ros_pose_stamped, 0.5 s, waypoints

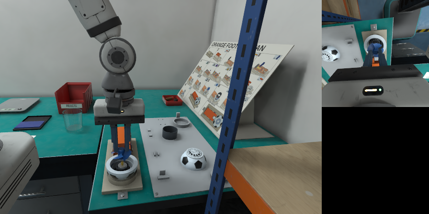R 63 -352 99, 1 0 -100, 0 100 0, 17. Base. Camera -334 -360 359, 91 -20 -36, -20 -98 5
pose: {position: {x: 0.0631, y: -0.3517, z: 0.0987}, orientation: {x: -0.001, y: 1.000, z: -0.001, w: 0.003}}
gripper: {position: 0.0165}
base: {forward: 0.0000, left: 0.0000, turn_left: 0.000}

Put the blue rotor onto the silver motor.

pose: {position: {x: 0.0601, y: -0.3520, z: 0.0922}, orientation: {x: -0.001, y: 1.000, z: -0.002, w: 0.001}}
gripper: {position: 0.0000}
